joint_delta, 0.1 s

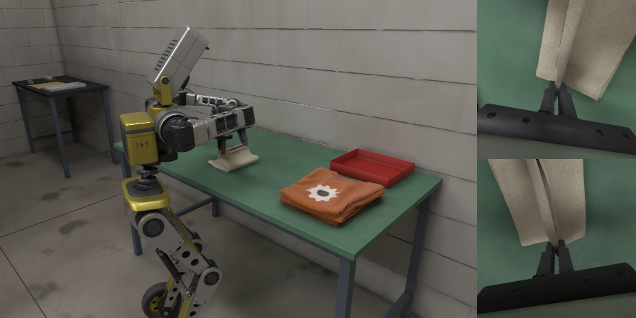R joints 93 -17 -98 76 -85 82 -109, 336 171 888, 0 0 -100, 36 -93 0, 8. L joints 87 59 -94 96 100 -65 -125, 488 235 886, 13 -35 -93, -33 87 -37, 8. Torso joints 369. Base. Camera -241 -1408 1506, 36 86 -36, 92 -40 -2

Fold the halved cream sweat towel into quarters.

R486470489469493491499497 L472536506507511536463497 B500500500
